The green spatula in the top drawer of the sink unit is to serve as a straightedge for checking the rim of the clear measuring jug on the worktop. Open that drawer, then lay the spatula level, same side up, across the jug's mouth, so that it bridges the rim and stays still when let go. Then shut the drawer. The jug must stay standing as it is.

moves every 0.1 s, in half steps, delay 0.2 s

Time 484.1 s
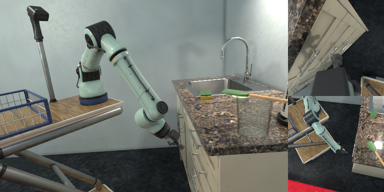C515 R530604425567574496448543426040e458486449

hold
hold
hold
hold
hold
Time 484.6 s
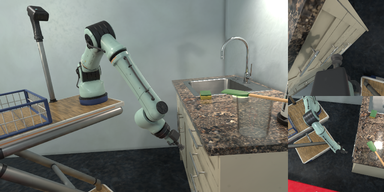C515 R530604425567574496449543426040e458486449

hold
hold
hold
hold
hold
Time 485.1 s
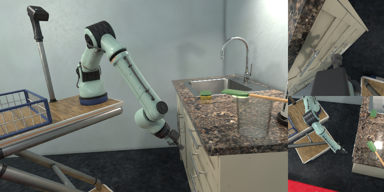C515 R530604425567574496449543426040e458486449

done
